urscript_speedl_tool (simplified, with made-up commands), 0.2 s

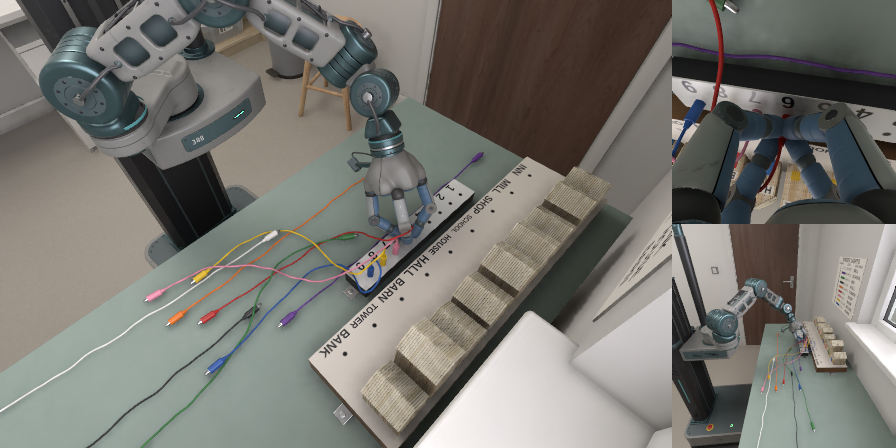R 103 610 431, 22 85 -48, 98 -21 8, 5, tips 0 -10 153, 8 0 152, 0 14 155, -16 0 156. Camera 1404, -4 80 60, 100 5 0

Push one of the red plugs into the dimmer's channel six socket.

speedl(in_tool([-0.002, -0.001, -0.001, 0.00, 0.00, 0.00]), a=5)
rq_move(255)
set_thumb([0.000, -0.054, 0.031])
set_index([0.075, 0.000, 0.051])
set_middle([0.000, 0.074, 0.055])
set_ring([-0.079, 0.000, 0.051])
